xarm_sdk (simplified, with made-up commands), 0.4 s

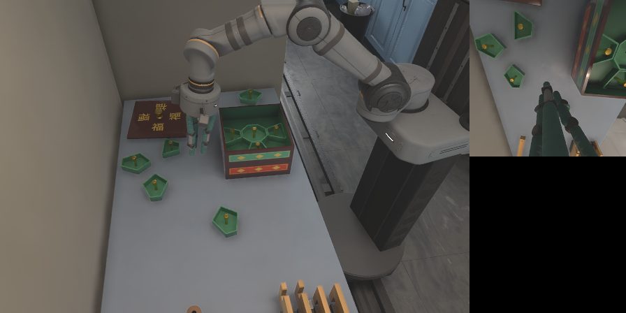R 672 -56 141, 14 4 -99, -82 -56 -14, 23. Base. Camera 792 654 856, -22 -65 -73, -95 31 0
arm.set_servo_cartesian([672.3, -55.7, 141.2, -171.8, -2.5, -56.1])
arm.set_gripper_position(154)
base.move(0.0, 0.0, 0.0)

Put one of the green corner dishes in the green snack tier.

arm.set_servo_cartesian([770.5, -61.0, 99.9, -166.1, -4.7, -54.9])
base.move(0.0, -0.2, 0.0)
